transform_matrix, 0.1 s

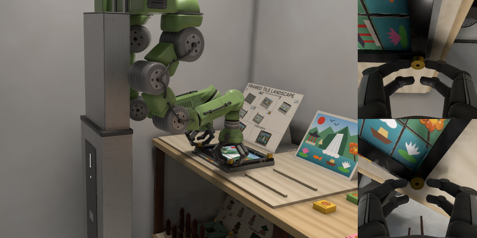R 342 -138 47, 0 0 -100, 57 -82 0, 34, tips 19 -25 131, 18 25 131, -18 25 131, -18 -25 130. L 357 145 53, 0 38 -93, -100 0 0, 21, tips 19 19 131, 18 -18 130, -18 -13 129, -18 13 129. Base. Camera -560 -1414 581, 45 86 -22, 89 -46 3
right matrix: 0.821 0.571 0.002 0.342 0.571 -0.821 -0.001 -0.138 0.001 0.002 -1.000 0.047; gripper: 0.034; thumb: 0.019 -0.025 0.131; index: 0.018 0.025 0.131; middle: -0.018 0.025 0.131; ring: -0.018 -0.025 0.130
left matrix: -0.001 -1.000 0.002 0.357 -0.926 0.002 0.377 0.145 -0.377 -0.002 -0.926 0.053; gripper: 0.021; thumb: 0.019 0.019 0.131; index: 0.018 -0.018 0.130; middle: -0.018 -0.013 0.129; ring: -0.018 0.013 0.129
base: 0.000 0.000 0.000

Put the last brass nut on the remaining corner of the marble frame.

right matrix: 0.822 0.569 0.004 0.343 0.569 -0.822 0.000 -0.138 0.003 0.002 -1.000 0.045; ring: -0.018 -0.025 0.131
left matrix: 0.000 -1.000 0.004 0.357 -0.927 0.001 0.376 0.145 -0.376 -0.003 -0.927 0.052; gripper: 0.006; thumb: 0.019 0.016 0.129; index: 0.018 -0.015 0.129; ring: -0.018 0.014 0.129
